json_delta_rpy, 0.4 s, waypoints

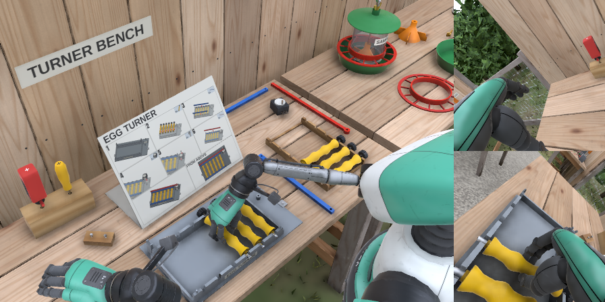R 470 -124 37, 1 -1 -100, 31 95 0, 19, tips 15 29 125, 24 63 126, 6 63 126, -10 43 56, -22 42 51. L 537 303 321, 42 8 -90, -89 -15 -43, 96, tips 15 12 123, 21 -106 124, 4 -106 125, -13 -107 122, -28 -104 102. Base. Camera 81 558 1123, 36 -62 -70, -86 -51 1

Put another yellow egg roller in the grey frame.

{"right": {"position": {"x": -1.0, "y": -3.9, "z": 36.0}, "rotation": {"roll": 0.4, "pitch": 0.3, "yaw": -1.0}, "grip": 0.27, "thumb": {"thumb_x": 0.0, "thumb_y": -3.4, "thumb_z": 0.1}, "index": {"index_x": 0.0, "index_y": 4.3, "index_z": 0.1}, "middle": {"middle_x": -0.1, "middle_y": 4.3, "middle_z": 0.1}, "ring": {"ring_x": -0.1, "ring_y": 0.2, "ring_z": 0.0}, "little": {"little_x": 0.5, "little_y": -0.4, "little_z": 0.1}}, "left": {"position": {"x": -0.2, "y": -0.1, "z": 0.1}, "thumb": {"thumb_x": -0.1, "thumb_y": 0.0, "thumb_z": 0.0}}}
